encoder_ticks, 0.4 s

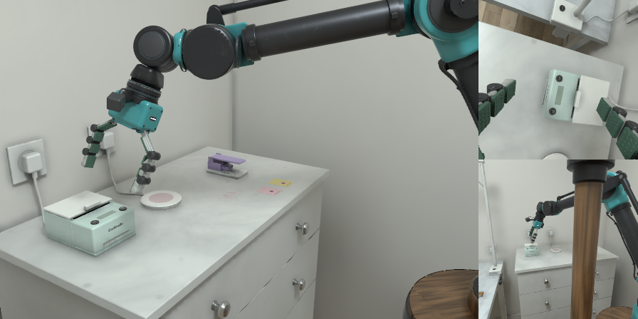R joints -69 31 102 16 71 109, 439 733 146, -13 40 -91, 69 69 21, 116. Camera -349 679 439, 92 -23 -32, -24 -97 1
1266,2405,3206,2232,2855,3283,116

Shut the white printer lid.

1266,2400,3198,2234,2853,3282,116
